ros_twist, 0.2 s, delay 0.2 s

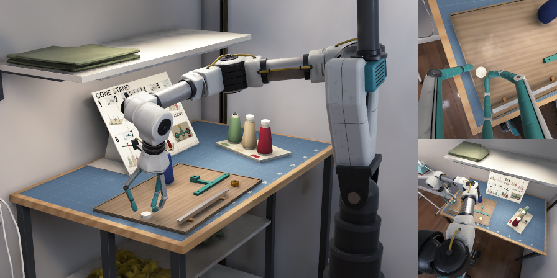R 548 142 41, 20 -26 -94, -80 -60 0, 30, tips 0 -46 200, 7 4 200, -8 4 200. Camera -316 1636 772, 40 -87 -30, -91 -42 0

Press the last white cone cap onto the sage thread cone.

twist: {linear: {x: 0.000, y: -0.001, z: -0.021}, angular: {x: 0.00, y: 0.00, z: 0.00}}
gripper: {position: 0.030}
thumb: {thumb_x: 0.000, thumb_y: 0.000, thumb_z: 0.000}
index: {index_x: 0.000, index_y: 0.000, index_z: 0.000}
middle: {middle_x: 0.000, middle_y: 0.000, middle_z: 0.000}
